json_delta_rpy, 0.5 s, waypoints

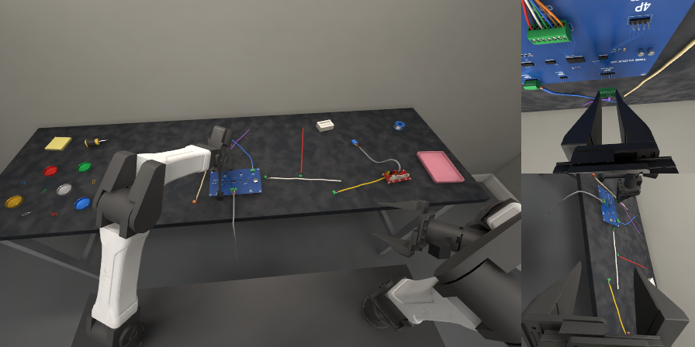R 235 -316 1015, 62 62 -48, 73 -23 65, 75. L 570 89 847, 68 0 -73, -1 100 0, 21. Head -5 52. Camera 29 -6 1499, 61 -5 -79, -9 -100 0

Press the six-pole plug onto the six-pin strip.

{"right": {"position": {"x": 0.2, "y": 0.0, "z": 0.0}}, "left": {"position": {"x": -0.4, "y": 0.3, "z": -6.5}, "rotation": {"roll": 0.6, "pitch": 0.3, "yaw": -0.6}, "grip": 0.14}}
